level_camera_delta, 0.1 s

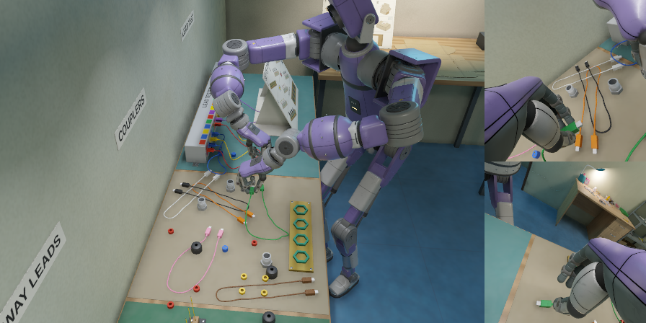R 52 843 1131, 2 100 -1, 92 -2 -38, 23, tips 14 28 125, 24 66 125, 6 66 126, -10 41 66. L 25 843 971, -1 100 0, 98 1 -17, 8, tips 15 -35 124, 23 -58 125, 6 -58 125, -10 -43 55. Base. Camera 966, 0 60 80, 100 1 0

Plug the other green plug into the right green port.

R509534487500469501499t500501500i500500501m500500500r500500500 L500499500500500500492t501486496i500506498m500507497r500500500 B500500500
